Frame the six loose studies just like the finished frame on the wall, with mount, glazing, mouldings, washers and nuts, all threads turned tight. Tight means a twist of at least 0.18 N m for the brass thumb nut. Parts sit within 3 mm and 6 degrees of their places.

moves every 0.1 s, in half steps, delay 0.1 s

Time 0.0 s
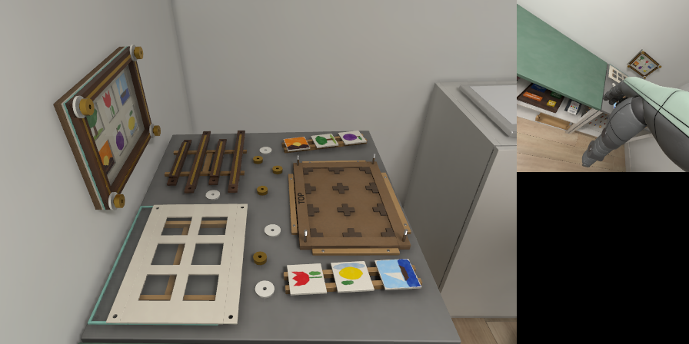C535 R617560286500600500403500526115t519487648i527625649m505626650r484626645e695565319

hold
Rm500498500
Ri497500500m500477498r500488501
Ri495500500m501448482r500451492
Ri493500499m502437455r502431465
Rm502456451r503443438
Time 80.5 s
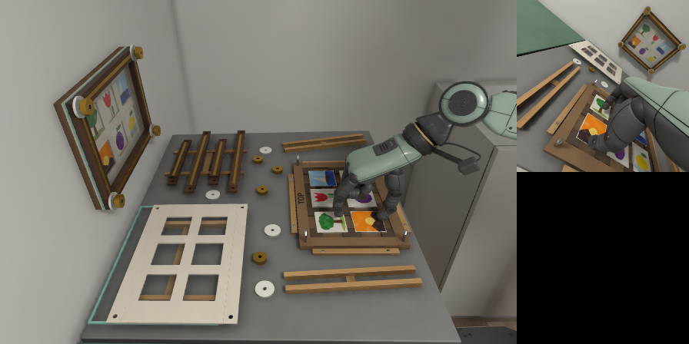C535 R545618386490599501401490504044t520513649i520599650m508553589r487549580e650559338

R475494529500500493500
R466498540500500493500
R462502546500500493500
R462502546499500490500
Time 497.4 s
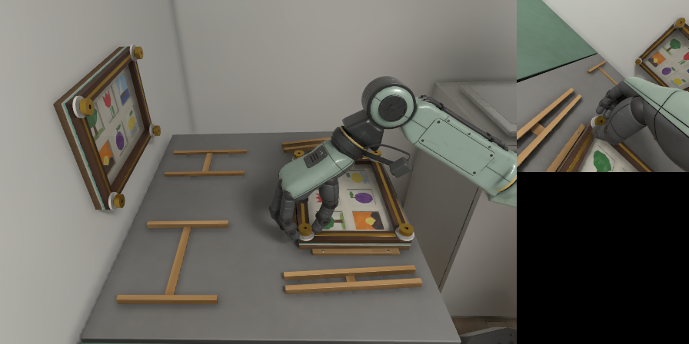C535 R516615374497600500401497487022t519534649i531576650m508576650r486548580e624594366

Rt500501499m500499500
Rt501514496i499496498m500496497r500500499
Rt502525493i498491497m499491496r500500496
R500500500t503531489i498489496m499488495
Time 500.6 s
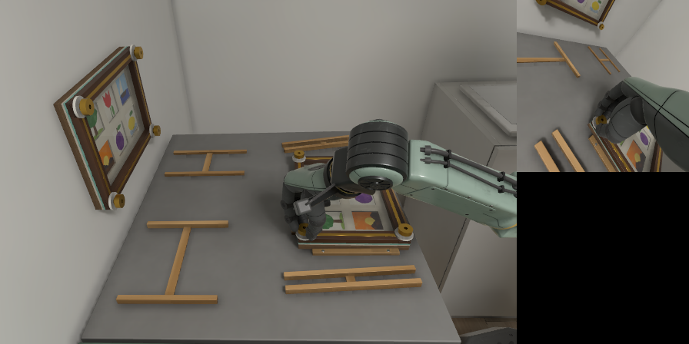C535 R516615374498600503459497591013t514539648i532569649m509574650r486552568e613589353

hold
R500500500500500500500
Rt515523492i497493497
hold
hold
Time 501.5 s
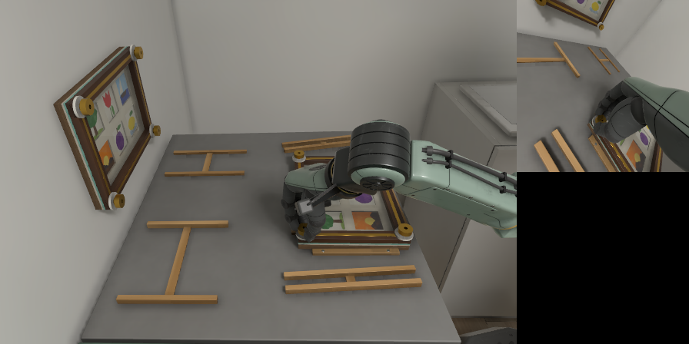C535 R516615374498600503459497591015t519538649i531571649m508574650r486552568e614589353

Rt511521492i498491497
Rt505510498i499496499m499494498
Rt500499500i500501500m500499500
Rm500501500
Rt501500500i500501500
Rt501500500i500501500m500501500
Rt501499500i500502500m500502500
Rt501495500i500506500m500505500r500499501
Rt501492499i500511500m500509499r500498505
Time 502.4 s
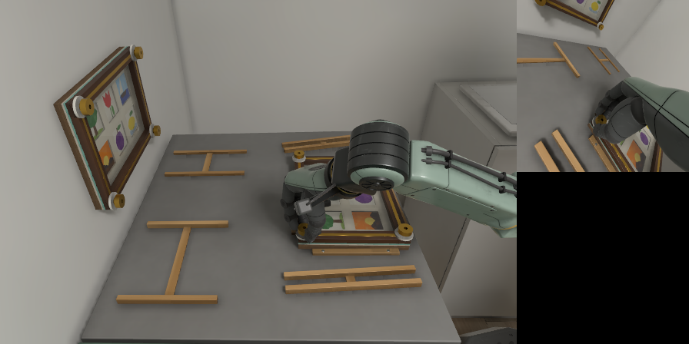C535 R516615374498600503459497591020t519536649i531573649m508576650r486552568e614589353

Rt500494500i500508501m500506500r500497508
Rt500498500i500503501m500502500r500497508
Rr500499506
Rr500500504
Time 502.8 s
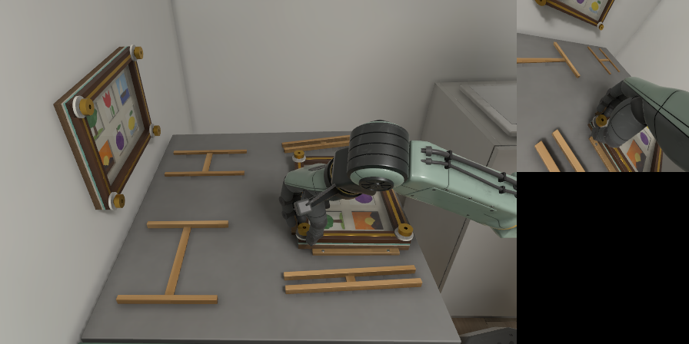C535 R516615373498600503460497591035t520529649i531583650m508583650r487549575e614589353

hold
hold
R501494503
R502488504499498497500
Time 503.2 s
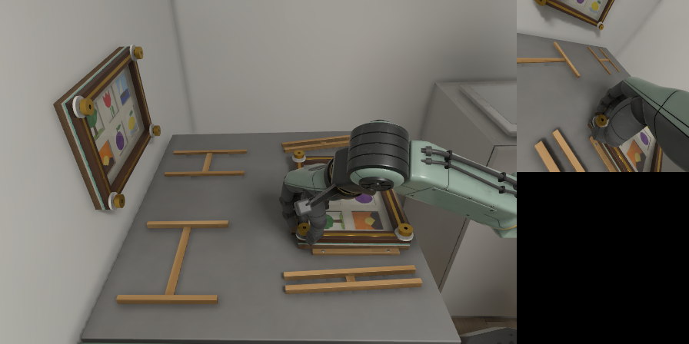C535 R516615374498600503459497591034t520530649i531582650m508583649r487548579e614589353

R502484504499486497500
R502484501500472500500
R500490500500456500500
R501498503498444499500
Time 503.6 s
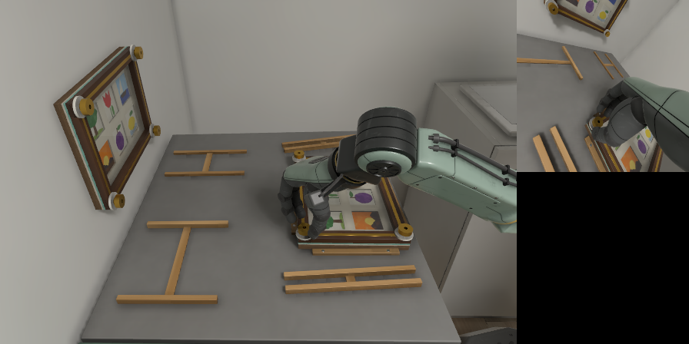C535 R516612374499600502446497584034t520530649i531582650m508583649r487548579e615590354

R501500503498440499500
R501500503499440502500
R499500502499442502500
R500504500498444499500
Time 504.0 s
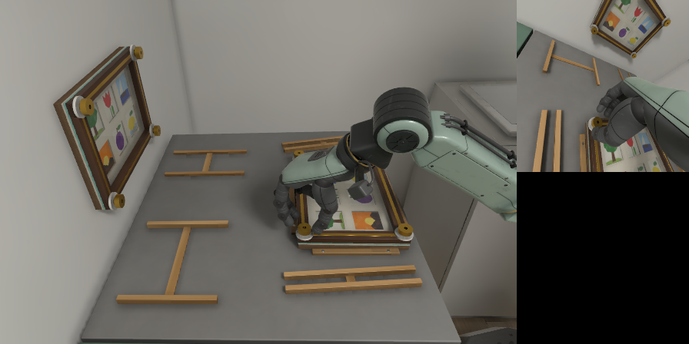C535 R516612374498600501414498551034t520530649i531582650m508583649r487548579e622593359

R502508501498456499500
R501514503499470502500
R500514500499484502500
R500512500
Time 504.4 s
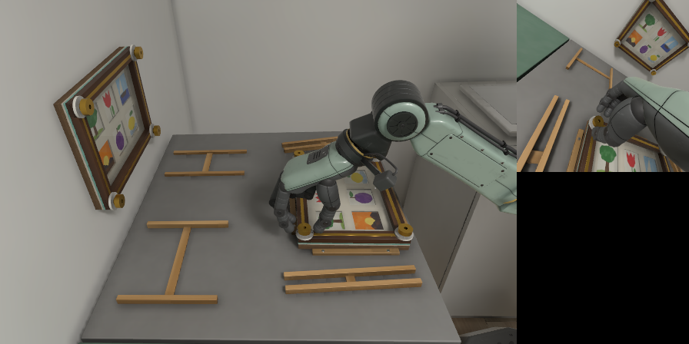C535 R516614375498600501403498524034t520530649i531582650m508583649r487549579e624594362

hold
R500502500500500500500
hold
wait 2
R499500497
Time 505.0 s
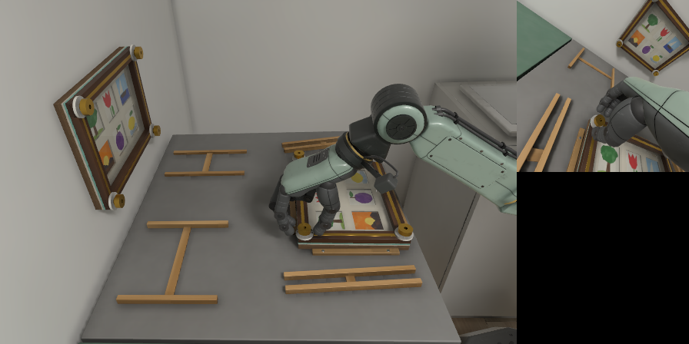C535 R516615375498600500403498523034t520530649i531582650m508583649r487549579e625594362

R499500497499498502500
R499500497
hold
hold
hold
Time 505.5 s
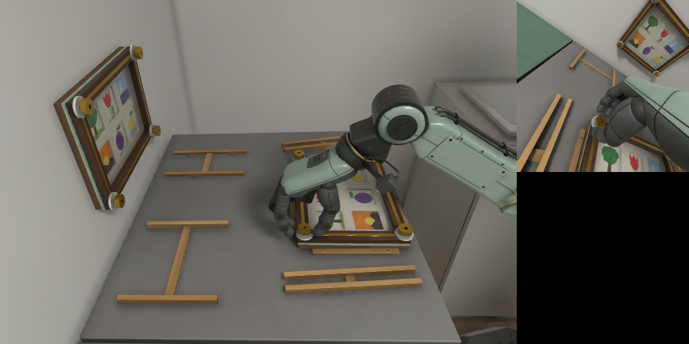C535 R516615374498600500402498522034t520530649i531582650m508583649r487549579e625594362

Rt499503500i500496500m500497500
Rt499507500i500493500m500494500
Rt500509500i500490500m500491500
Rt500510500i499494500m500490500
Rt500499500i499494500m500496500
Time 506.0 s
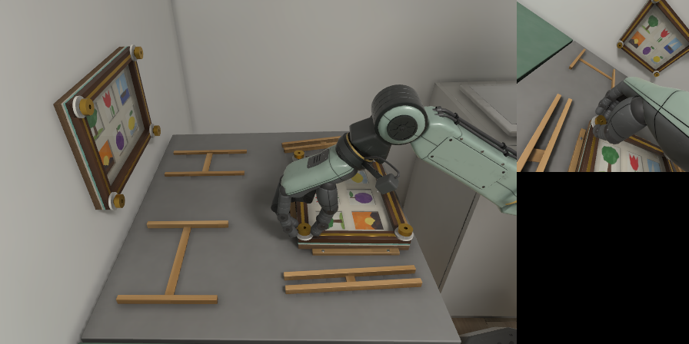C535 R516615374498600500402498522020t519536649i531574650m508575650r487549579e625594362

Rt500502499i500499500m500500499
Rt501514496i499494498m500495497r500500499
Rt503524492i498490496m500491496r500500496
Rt503526491i498490496m499490496
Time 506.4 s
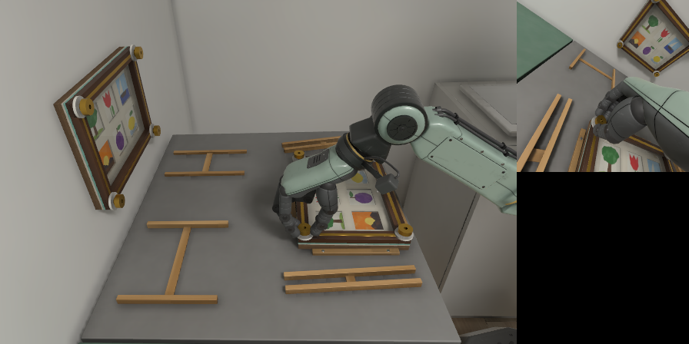C535 R516615374498600500402498522016t519537649i531571650m508573649r487549579e625594362

Rt503528490i498488496m499489496r500500496
R497498501t504531488i498486494m499487494r500500497
Rt504534486i497485494m500486494r500500497
R497498501502500501500r500501497
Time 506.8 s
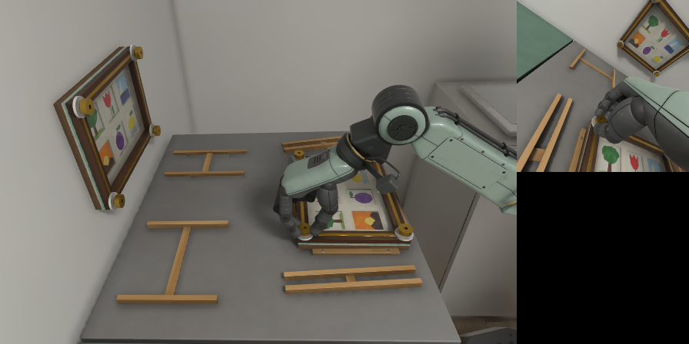C535 R516616374498600500402498522014t519538648i531570649m508572649r487549574e625594362

Rt504532487i497486495m499487494r500501497
Rt504532488i498487495r500501497
R497498501500504500500t504530489m499488495r500501497
R497498501500510500500t503526491i498489496m500490496
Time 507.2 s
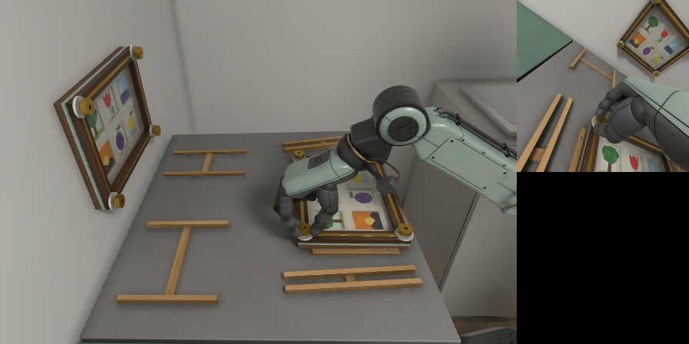C535 R516615374498600501402497522014t519538648i530570650m507572649r486550570e626595362

R497498501500520500500i498489496r500501498
R496498502500532500500t504525491i498490496r500501499
R498498503500540500500
R498498503502544501500
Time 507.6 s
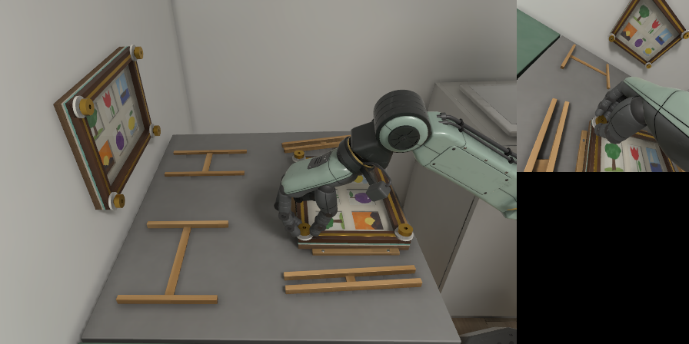C535 R516615374498600501408498539014t516538648i530569649m508572649r486551567e625594361

R498498503502546501500t508526491m500489495
R499498504500546500500
R501498506500546500500t513527491m499487494
R501498506500546500500
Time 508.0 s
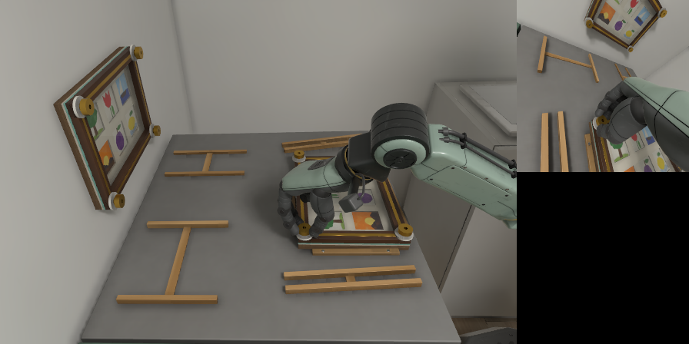C535 R516615373498600501426497567014t512538648i531569649m509574649r486551567e622593357

R501498506501546498500t515528491i498491497m499486494
R501498506501546498500
R501498503500538500500t516528490i498490496
R499498502500528500500
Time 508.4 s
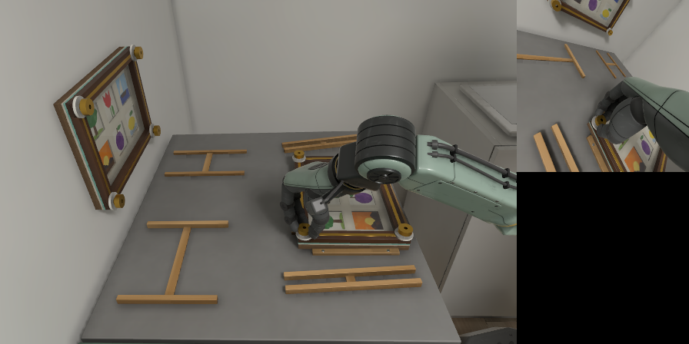C535 R516615374498600502448497585013t512538648i531570649m508572649r486551567e616591355

R498498503501518498500t517527491i497489496m499489495
hold
hold
R502500501500500500500
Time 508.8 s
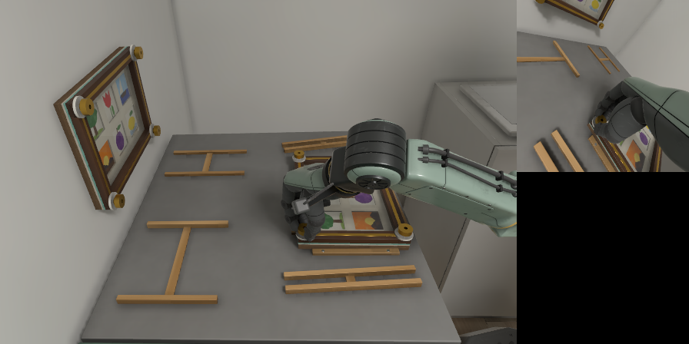C535 R516615374499600502460497592013t518538648i531569649m508572649r486551567e613589354

hold
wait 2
R500500500500500500500
hold
hold
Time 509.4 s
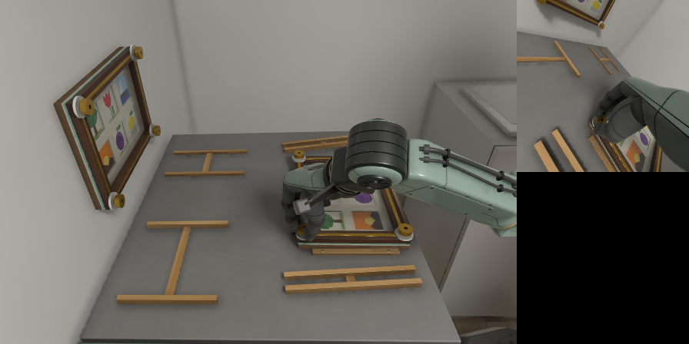C535 R516615374499600502459497591013t519539648i531569649m508573649r486551567e613589354

hold
Rt509525491
Rt504512497i499495498m500494498
Rt500499500i500501500m500499500
Rm500501500
hold
Rt501500500i500501500m500501500
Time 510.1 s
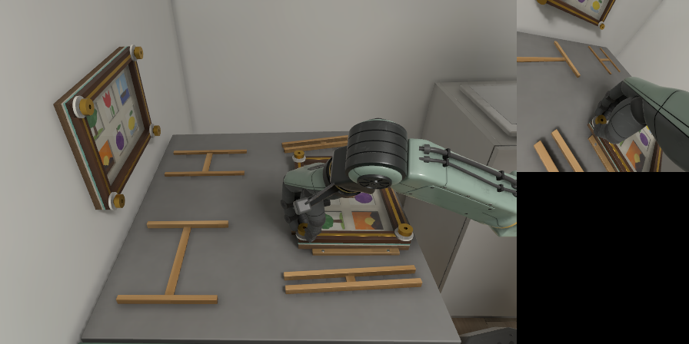C535 R516615374499600502459497591017t518536649i531571650m508574649r486551567e613589354

Rt501499500i500502500m500501500
Rt501495500i500506500m500505500r500499501
Rt501492500i500512500m500510500r500498506
Rt500494500i499510500r500497508
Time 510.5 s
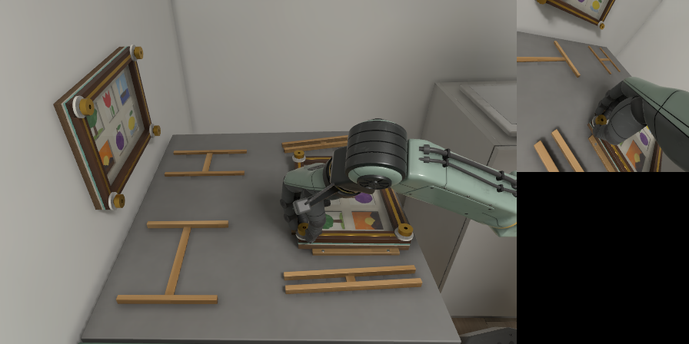C535 R516615374499600502459497591021t519535649i531574650m508576649r486551568e613589354

Rt500498500i499505500m501503500r500498508
Rm501499500r500500506
Ri500499500
Rr500500502
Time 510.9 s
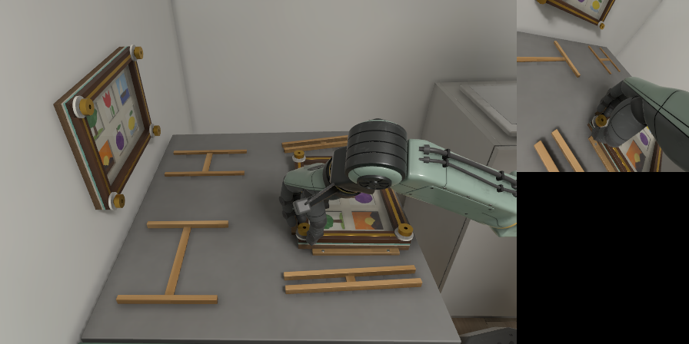C535 R516615374499600502459497591035t519530649i530583650m508583649r487548578e613589353

hold
Rr500500501
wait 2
R501494503
R501486506500502500500
R510476517500498500500
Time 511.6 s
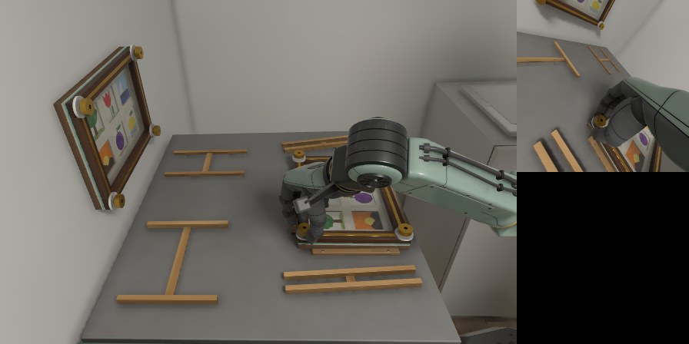C535 R516615374499600502459497591034t519530649i531582650m509583649r487549580e613589354

R523466530500490500500
R539468550500480500500
R554478567500470500500
R563488578500466500500
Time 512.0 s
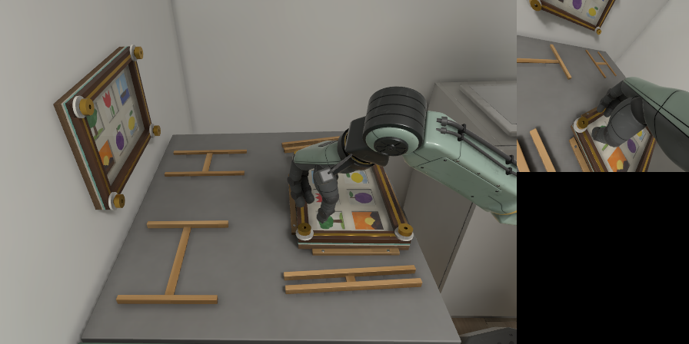C535 R522608382499600502449497586034t519530649i531582650m509583649r487549580e617591357

R565496582500466500500
R565500582500466500500
R565502582500464500500
R563502581500464500500
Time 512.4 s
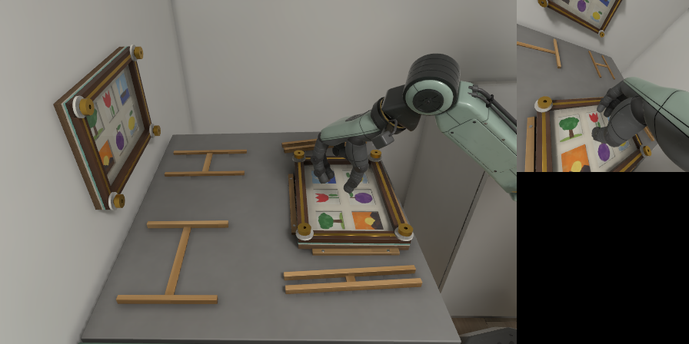C535 R535607398498600502431498572034t519530649i531582650m509583649r487549580e632596364

R562500580500466500500
R561500577501468498500
R561500577503468499500
R561504577500468500500
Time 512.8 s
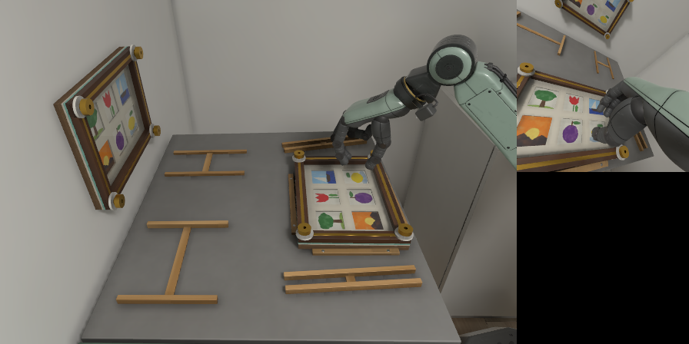C535 R551607418498600501412497548034t519530649i531582650m509583649r487549580e641598369

R560510576500468500500
R551512568501470498500
R538514547501480498500
R523510527500488500500
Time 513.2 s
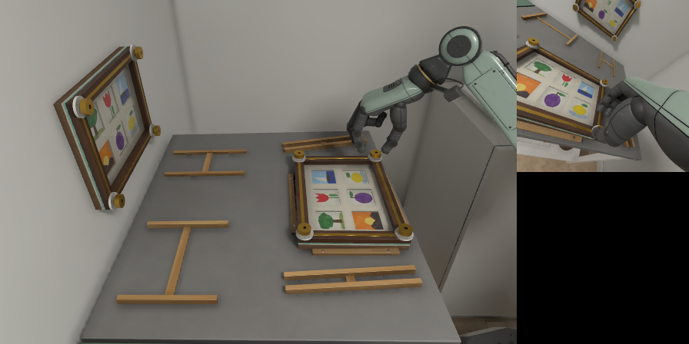C535 R562609432497600500404497528034t519530649i531582650m509583649r487549580e644598375

R508506510
R501500503
hold
hold
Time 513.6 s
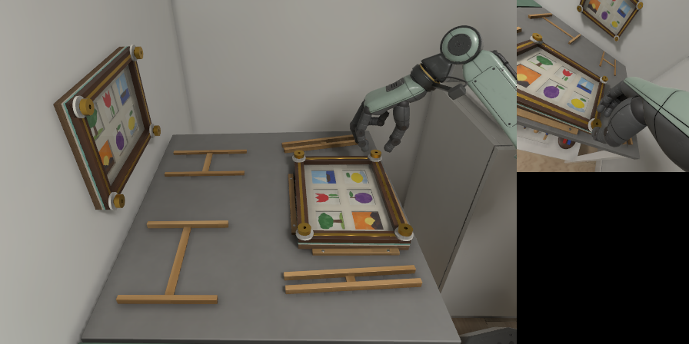C535 R565610436497600500403497523034t519530649i531582650m509583649r487549580e645598377

R500506500
R500514500
R500520500501500498500
R500520500
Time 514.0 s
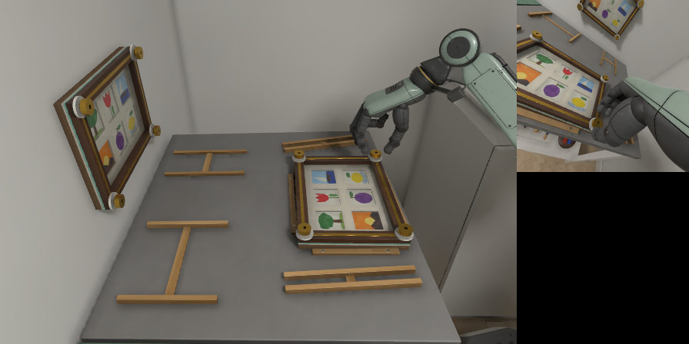C535 R565612436497600500403497523034t519530649i531582650m509583649r487549580e645598376

R501516498
R500510500
hold
hold
